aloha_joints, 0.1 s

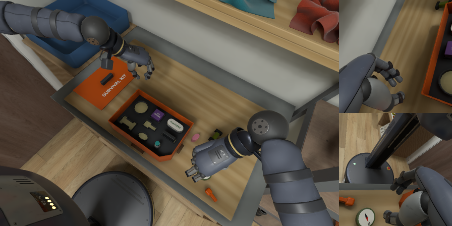R joints 78 62 -77 106 121 -101 -100, 385 -267 137, 1 0 -100, -84 54 0, 40, tips 15 19 124, 24 75 125, 7 75 125, -10 40 66, -22 39 60. L joints 90 44 -94 105 76 -51 22, 555 95 131, 0 0 -100, -72 70 0, 16, tips 14 -31 124, 24 -62 125, 6 -62 126, -10 -40 66, -21 -39 59. Torso joints 648. Base. Camera 254 -207 642, 40 22 -89, 56 -83 4
[1.575, 0.766, -1.646, 1.829, 1.327, -0.885, 0.377, 0.17, 0.014, -0.031, 0.124, 0.024, -0.062, 0.125, 0.006, -0.062, 0.126, -0.010, -0.040, 0.066, -0.021, -0.039, 0.059, 1.358, 1.084, -1.350, 1.846, 2.117, -1.760, -1.739, 0.42, 0.015, 0.019, 0.124, 0.024, 0.075, 0.125, 0.007, 0.075, 0.125, -0.010, 0.040, 0.066, -0.022, 0.039, 0.060, 0.648, 0.000, 0.000, 0.000]

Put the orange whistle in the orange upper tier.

[1.576, 0.765, -1.645, 1.828, 1.328, -0.886, 0.376, 0.17, 0.014, -0.031, 0.124, 0.024, -0.062, 0.125, 0.006, -0.062, 0.126, -0.010, -0.040, 0.066, -0.021, -0.040, 0.059, 1.326, 1.139, -1.353, 1.858, 2.069, -1.849, -1.914, 0.42, 0.015, 0.019, 0.124, 0.024, 0.074, 0.125, 0.007, 0.074, 0.125, -0.010, 0.040, 0.065, -0.021, 0.039, 0.059, 0.648, 0.000, 0.000, 0.000]
